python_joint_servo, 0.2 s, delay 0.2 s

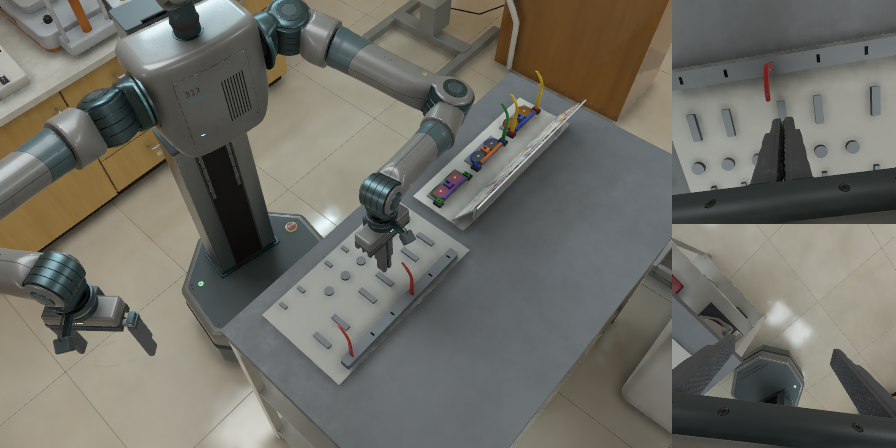R joints 112 73 -98 109 -79 101 -103, 502 -469 266, 0 1 -100, -64 -77 0, 128. L joints 75 30 -77 104 76 -97 81, 593 115 87, 4 0 -100, 16 -99 0, 4. Torso joints 737. Base. Camera 1179 -359 1316, -50 30 -81, 59 80 -7
right.servo_j([1.963, 1.278, -1.705, 1.910, -1.380, 1.755, -1.800])
right.gripper.move(0.128)
left.servo_j([1.306, 0.519, -1.352, 1.821, 1.323, -1.696, 1.417])
left.gripper.move(0.004)
torso.move(0.737)
base.move(0.000, 0.000, 0.000)

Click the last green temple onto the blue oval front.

right.servo_j([1.962, 1.278, -1.705, 1.909, -1.382, 1.754, -1.801])
left.servo_j([1.262, 0.788, -1.314, 2.015, 1.364, -1.690, 1.353])
left.gripper.move(0.000)
